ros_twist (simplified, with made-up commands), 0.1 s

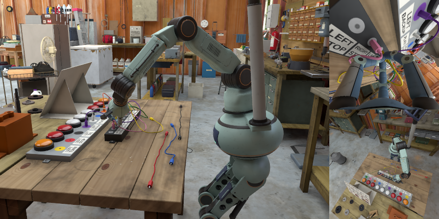R 530 166 66, 29 -60 -75, 38 -65 66, 1, tips 0 -5 142, 10 2 144, -10 1 144. Base. Camera 200 1369 464, 9 -96 -27, -100 -9 1

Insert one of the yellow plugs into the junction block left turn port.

twist: {linear: {x: -0.001, y: 0.002, z: -0.021}, angular: {x: 0.00, y: 0.00, z: 0.00}}
gripper: {position: 0.025}
thumb: {thumb_x: 0.000, thumb_y: 0.000, thumb_z: 0.000}
index: {index_x: 0.000, index_y: 0.000, index_z: 0.000}
middle: {middle_x: 0.000, middle_y: 0.000, middle_z: 0.000}
cmd_vel: {linear: {x: 0.000, y: 0.000}, angular: {z: 0.00}}
